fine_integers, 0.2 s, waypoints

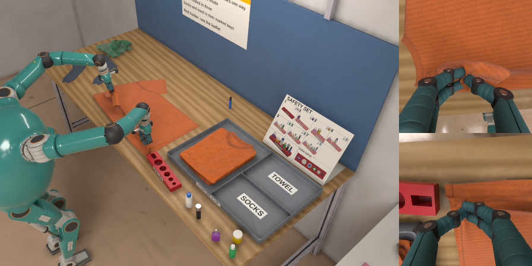R 573 -261 61, 0 2 -100, 1 100 2, 0, tips 0 -4 142, 12 2 143, -12 8 146. L 633 204 125, 18 3 -98, -20 -98 -7, 0, tips 0 5 143, 12 -7 145, -12 -7 145. Base. Camera -138 -1591 1488, 46 57 -68, 77 -64 -1
57257,-26112,6125,-89,-31375,-238,0,0,-410,14224,1152,203,14301,-1151,805,14556,63290,20397,12477,-30641,3212,-2724,0,0,511,14265,1151,-699,14483,-1152,-736,14511,0,0,0

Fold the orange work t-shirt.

58195,-26236,5525,-78,-31403,-226,0,0,966,13482,1151,-579,13896,-1152,-782,13846,65232,20363,10881,-30459,4145,-3002,0,0,-1089,13465,1152,547,13872,-1151,628,13893,6,-8,0
